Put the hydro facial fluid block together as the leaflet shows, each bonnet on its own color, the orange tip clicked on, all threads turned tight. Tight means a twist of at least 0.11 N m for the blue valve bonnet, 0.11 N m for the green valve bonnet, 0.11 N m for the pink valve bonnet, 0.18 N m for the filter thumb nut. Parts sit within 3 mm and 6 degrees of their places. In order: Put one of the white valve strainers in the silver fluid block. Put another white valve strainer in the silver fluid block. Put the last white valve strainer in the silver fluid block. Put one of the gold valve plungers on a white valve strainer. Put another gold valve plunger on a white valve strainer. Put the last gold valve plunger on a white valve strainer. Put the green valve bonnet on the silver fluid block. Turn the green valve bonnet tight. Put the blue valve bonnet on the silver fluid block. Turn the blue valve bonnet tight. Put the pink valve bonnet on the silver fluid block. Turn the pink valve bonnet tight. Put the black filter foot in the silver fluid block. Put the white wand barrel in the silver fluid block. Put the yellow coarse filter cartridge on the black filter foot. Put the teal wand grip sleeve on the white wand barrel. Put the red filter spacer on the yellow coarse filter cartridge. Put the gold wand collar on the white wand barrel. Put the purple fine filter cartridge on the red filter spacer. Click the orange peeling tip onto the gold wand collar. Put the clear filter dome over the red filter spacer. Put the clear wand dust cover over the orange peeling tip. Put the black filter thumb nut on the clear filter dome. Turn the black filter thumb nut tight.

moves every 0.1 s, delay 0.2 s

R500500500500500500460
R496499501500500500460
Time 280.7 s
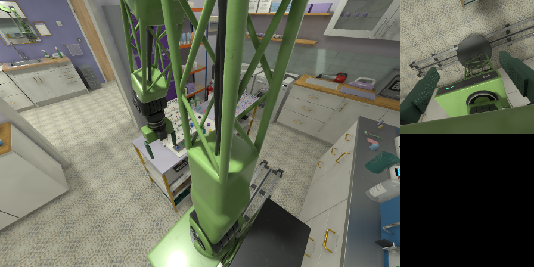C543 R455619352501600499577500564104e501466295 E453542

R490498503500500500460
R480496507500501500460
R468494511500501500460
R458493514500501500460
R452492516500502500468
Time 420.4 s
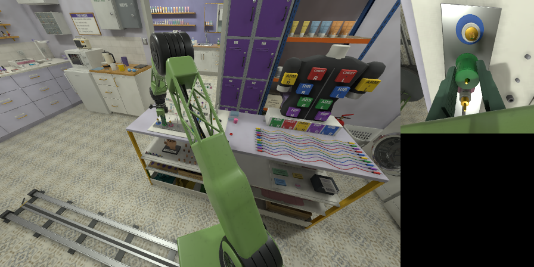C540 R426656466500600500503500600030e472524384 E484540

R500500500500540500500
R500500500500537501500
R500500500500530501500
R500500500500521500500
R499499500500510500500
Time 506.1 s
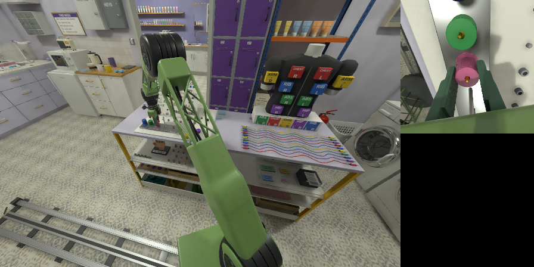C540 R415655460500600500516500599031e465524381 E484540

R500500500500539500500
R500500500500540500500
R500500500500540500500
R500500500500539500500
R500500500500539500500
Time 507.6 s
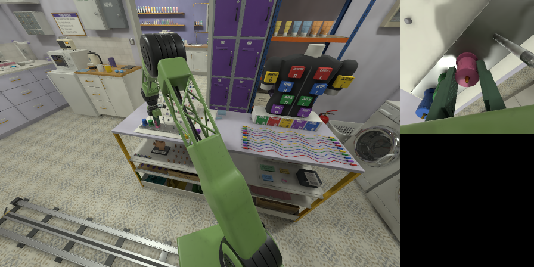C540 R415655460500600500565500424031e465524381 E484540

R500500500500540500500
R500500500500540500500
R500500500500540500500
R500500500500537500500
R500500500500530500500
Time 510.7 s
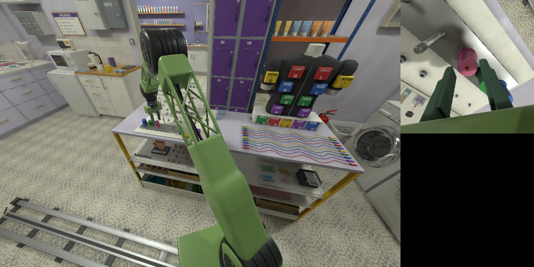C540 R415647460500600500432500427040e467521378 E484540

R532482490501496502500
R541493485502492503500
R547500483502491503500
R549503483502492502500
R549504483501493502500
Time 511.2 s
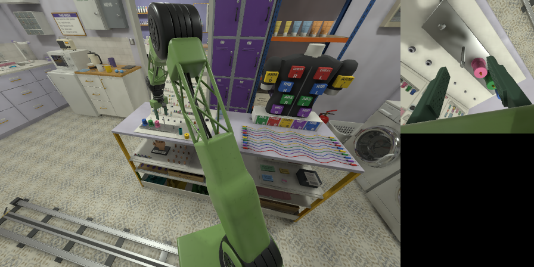C540 R431635454497600502438500422064e478508370 E484540

R549505483501493502500
R550505483502493502500
R549504482502493502500
R548504482501493502500
R549505483501493502500
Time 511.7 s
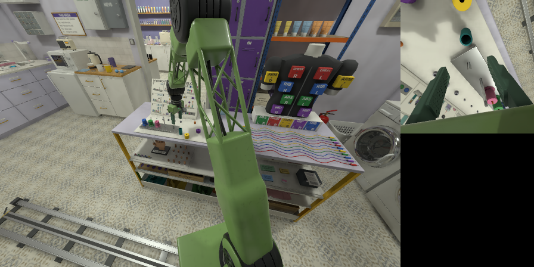C540 R458638444491599505450500414064e495498363 E484540

R549505483501492503500
R549504482500492503500
R549504482500493502500
R549504483501493502500
R549504482501493502500
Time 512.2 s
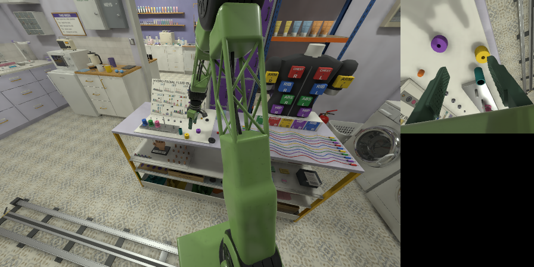C540 R486640434485599505463499407064e512491357 E484540

R547506483501492503500
R541509485501492503500
R534514488500494502500
R524522491
R516527494500499500500
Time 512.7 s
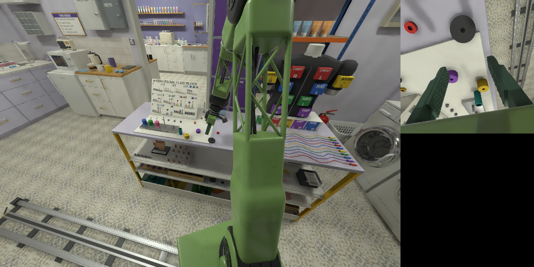C540 R511644425479598505476500403064e528488354 E484540

R508525497
R503517499
R501508500
hold
hold
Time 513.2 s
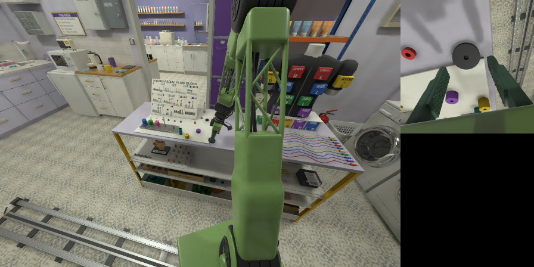C540 R517655423478597505478500403064e532492363 E484540

hold
hold
R500504500500501499500
R500508500
R499514500500502499500
R500517500
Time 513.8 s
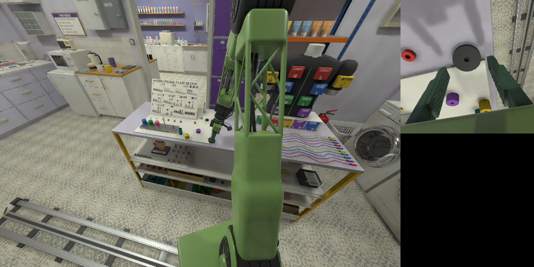C540 R517657423479598505477500403064e532493364 E484540

R500514500
R500510500
hold
hold
hold
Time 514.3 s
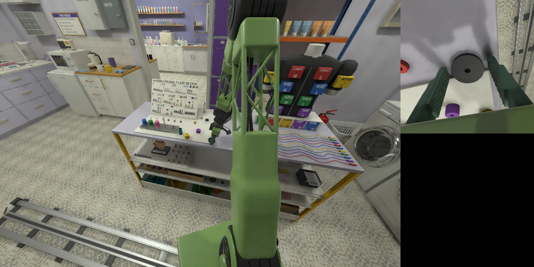C540 R517664423480598505475500403064e531497370 E484540

R500500500500500500481
hold
hold
hold
hold
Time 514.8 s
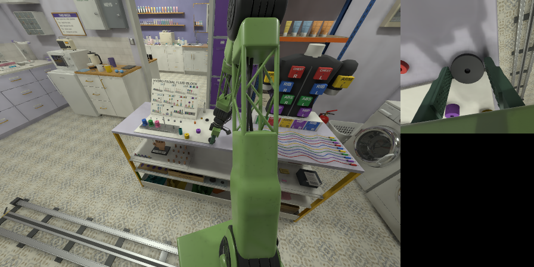C540 R517664423480598505475500403051e531497370 E484540

hold
R500497500
R500492500
R498486501500500499500
R495482504499500498500
R490484509499500495500
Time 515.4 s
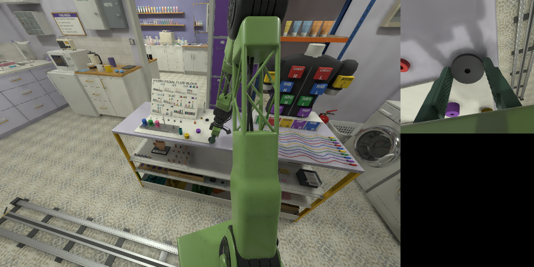C540 R517662423480598505475500403051e531496369 E484540

R484491514498499491500
R480498516497498489500
R481503516498498490500
R485507513499499492500
R491510507499500495500
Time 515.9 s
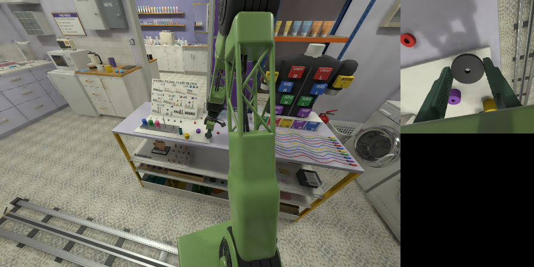C540 R510656429492600502477500403051e523495366 E484540

R496511502
R499506500
hold
hold
R500501500
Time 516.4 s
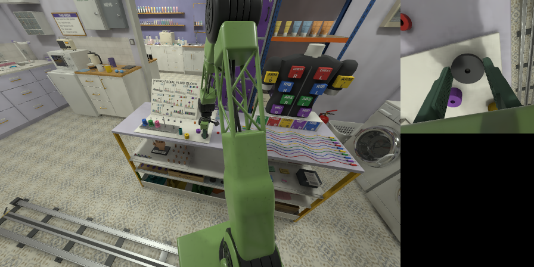C540 R505660432500600500478500402051e517499371 E484540

R500504501
R500507501
R500507500
R500505500
hold
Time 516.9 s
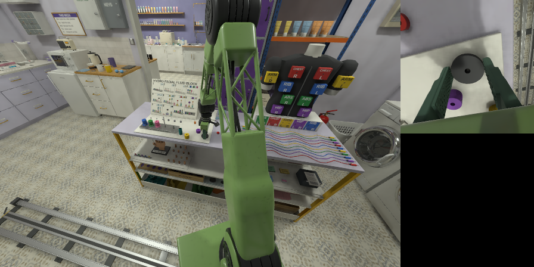C540 R505662432500600500478500402051e516500372 E484540

R500501500500500501511
hold
hold
hold
R499500500
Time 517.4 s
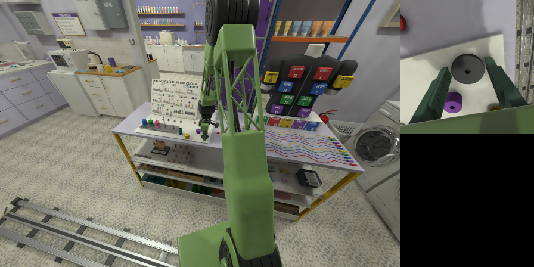C540 R505663432499600500478500403062e517501373 E484540

R499495500
R500490500501499500500
R501489499501497500503
R500492500500494499500
R499494501500486499500
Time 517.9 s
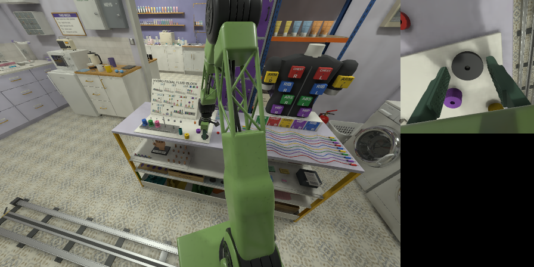C540 R505660432499600501479501402062e517499372 E484540

R499495500500478500500
R500494500499471500500
R500494500499467500500
R499494500500467500500
R500494500500469500500
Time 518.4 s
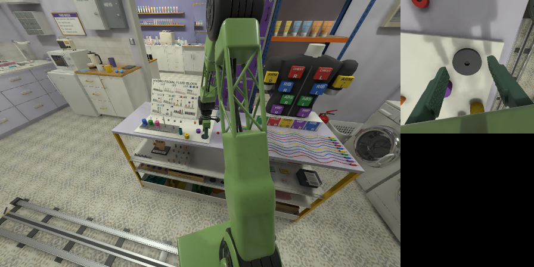C540 R505657432500600500518500402065e517497369 E484540

R500495500500476499500
R500498500500484499500
R499503500500492500500
R500506500
R500505500500500500500
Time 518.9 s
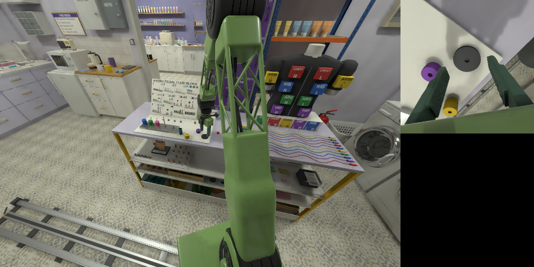C540 R505655432500600500560500420065e517496367 E484540

hold
R500500500
hold
R500501500
R500506500
R501512500
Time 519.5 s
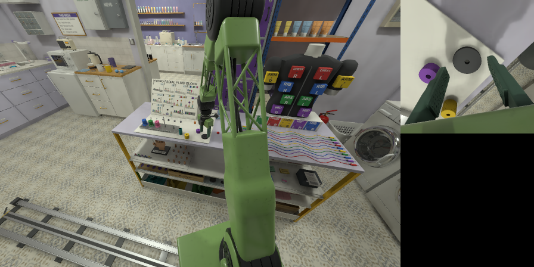C540 R505656432500600500560500420065e517497368 E484540

R501515501
R500514501
R500509500
hold
hold
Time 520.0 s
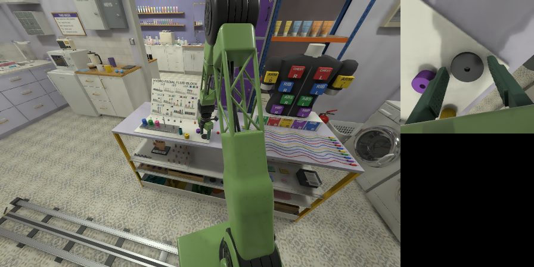C540 R505663432500600500560500420065e516500373 E484540

R500500500500500500480
hold
hold
hold
hold
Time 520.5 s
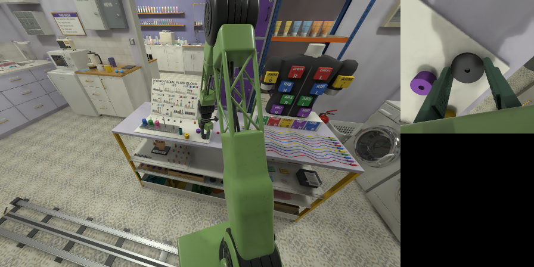C540 R505663432500600500560500420050e516501373 E484540

hold
R499496500
R499490500
R495482502
R486477505500499500500
R473476508500498500500
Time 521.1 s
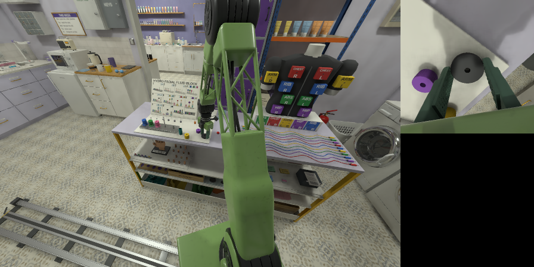C540 R505661432500600500560500420050e516499372 E484540

R461479512500497500500
R454482514500496500500
R451483515500497500500
R450482515500497501500
R450482515500497501500
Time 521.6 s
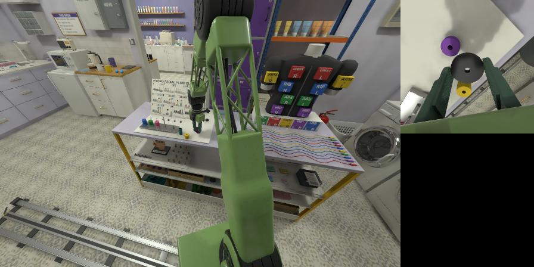C540 R488649438501600500564500423050e508497366 E484540

R451482515500497500500
R451482515500496500500
R451482516500496501500
R451482516500497501500
R451483515501497500500
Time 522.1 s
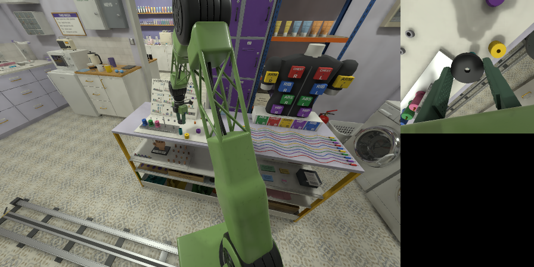C540 R461639446501600500568499427050e495500366 E484540

R453484515501497500500
R460489513500497501500
R470497510500498501500
R480506506500499500500
R490512503
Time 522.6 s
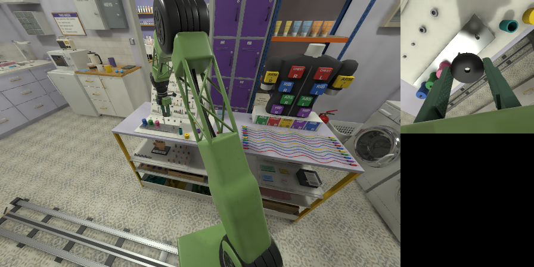C540 R435630454500600500573500431050e482505368 E484540

R497511501
R500506500
hold
hold
hold
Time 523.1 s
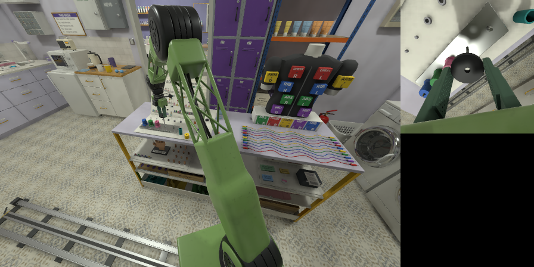C540 R430634456500600500573500432050e478509371 E484540

R501503500
R501505501
R500505501
R500503500
R500502499
R501501500
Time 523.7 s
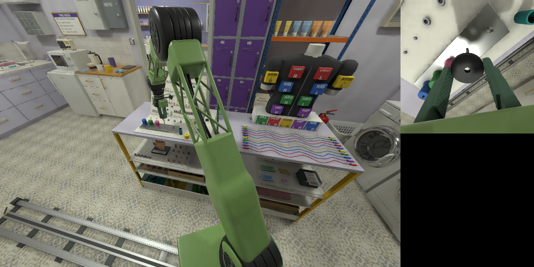C540 R430636456500600500573500432050e478510371 E484540

hold
R500501501
R499501501
hold
R499501500
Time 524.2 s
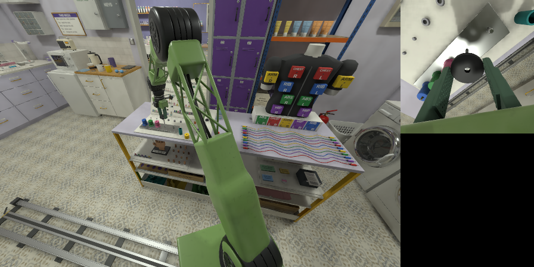C540 R430637456500600500573500432050e478510372 E484540

R500502499
hold
hold
hold
hold
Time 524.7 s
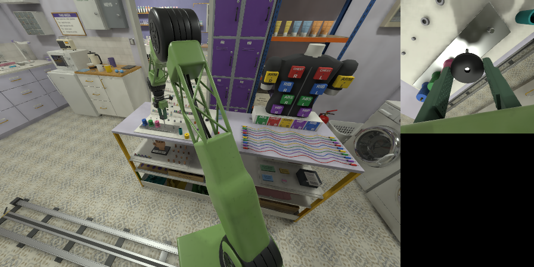C540 R430637456500600500573500432050e478510372 E484540

R500507500
R500516500
R500526500
R500532500
R500535500
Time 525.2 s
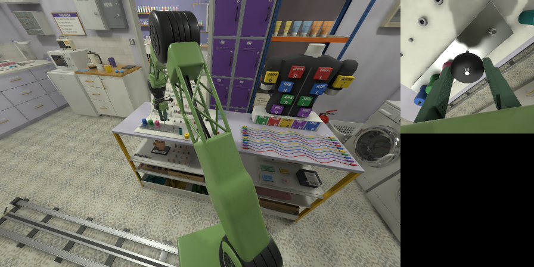C540 R430642456500600500573500432050e477512373 E484540

R500533500
R500524500
R500515500500500500510
R500506500
hold
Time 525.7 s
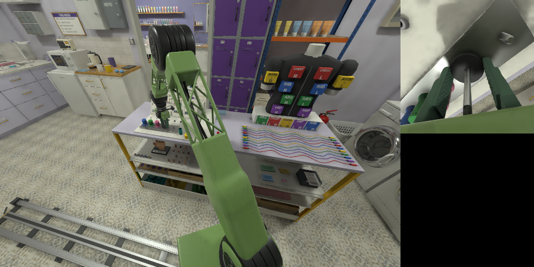C540 R430658456500600500573500432050e473519380 E484540

hold
R500498500
R500493500
R500485500
R500472500
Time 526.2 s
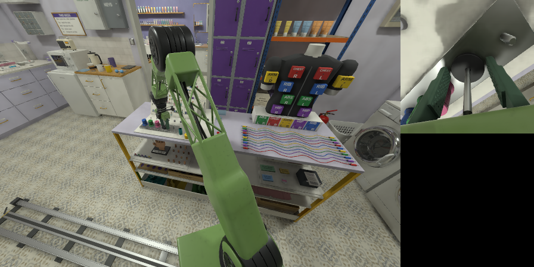C540 R430659456500600500573500432060e473520380 E484540

R500461500
R500452499
R501451500
R508459501
R515470503500498500474
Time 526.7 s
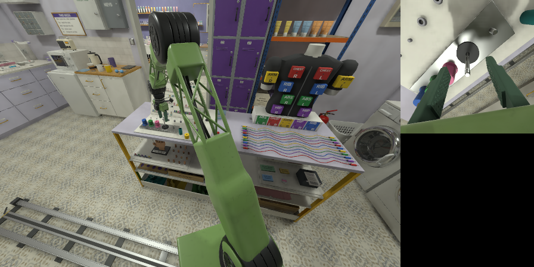C540 R430639456500600500573500432060e477512374 E484540

R523484504501492500500
R531493506501485500500
R541498508501481500500
R549500510501480499500
R553499509501480499500
